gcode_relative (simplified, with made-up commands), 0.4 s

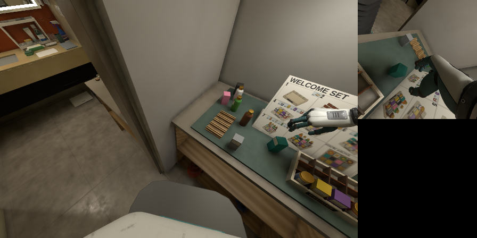R 460 -435 166, 22 -2 -98, 17 99 2, 56, tips 15 11 124, 24 82 126, 6 82 125, -10 40 66, -22 40 59. Base. Camera 91 9 594, 61 13 -78, 20 -98 -1

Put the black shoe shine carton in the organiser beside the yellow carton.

G91 G1 X3.3 Y0.8 Z-1.6 A0.0 B0.1 C0.0 S56.0
M100 (base) 35.1 4.5 8.0
